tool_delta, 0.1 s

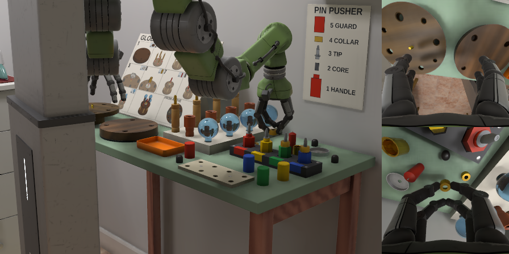R 238 384 1477, 6 99 14, -91 0 41, 17, tips 19 -16 146, 18 16 146, -18 6 142, -18 -5 142. L -283 339 1710, 0 100 0, 77 0 -64, 126, tips 18 74 147, 18 -74 147, -18 -74 147, -18 74 147. Base. Camera 448, 0 25 97, 100 0 0

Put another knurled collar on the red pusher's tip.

R509504491493501455485t500515494i500476489m500489494r500510495 L500500500500500500500
